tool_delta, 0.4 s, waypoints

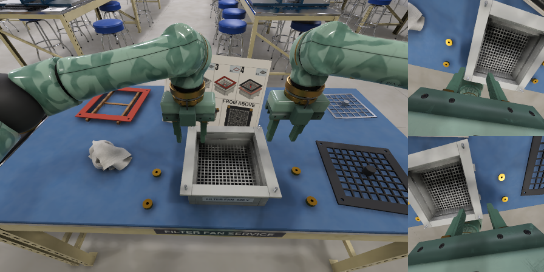R 197 329 318, 0 100 0, 100 0 0, 49. L -33 332 316, -1 100 0, 100 1 -1, 49. Base. Head 0 46. Camera 551, 0 72 69, 100 0 0

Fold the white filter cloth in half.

R500500500500500500500 L500500500 B506603498
